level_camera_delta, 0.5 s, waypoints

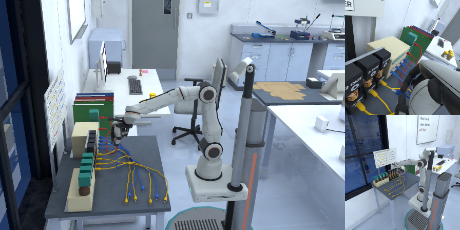R -304 974 1782, -22 97 -10, -35 1 94, 0, tips 25 54 154, 28 79 156, 9 64 89, -15 60 79, -31 60 72. Base. Camera 1109, 2 40 92, 100 -4 0

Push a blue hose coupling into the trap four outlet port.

R457488537501523499501t504521488i502480488m500500500r500500500l501499500 B500500500
